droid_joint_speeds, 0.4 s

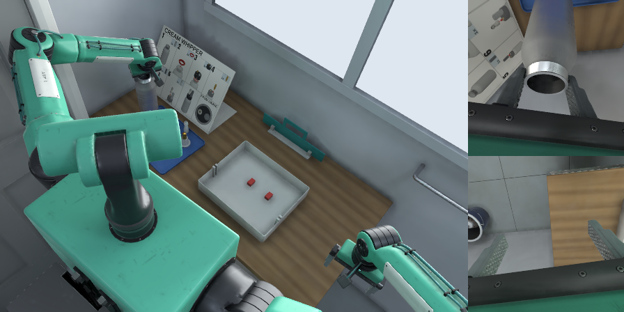R joints -30 113 11 134 90 -61 52, 385 -372 320, 0 0 -100, 0 100 0, 110. L joints 98 66 -123 85 66 -64 95, 622 619 250, 19 42 -89, -90 43 0, 54. Torso joints 818. Base. Camera -99 -277 1270, 51 31 -80, 60 -79 7

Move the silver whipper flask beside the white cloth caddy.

[0.00, 0.00, 0.00, 0.00, 0.00, 0.00, 0.00, 0.00, 0.03, 0.01, 0.10, 0.59, -0.16, -0.37, 0.48, 0.60, -0.001, 0.000, 0.000, 0.000]
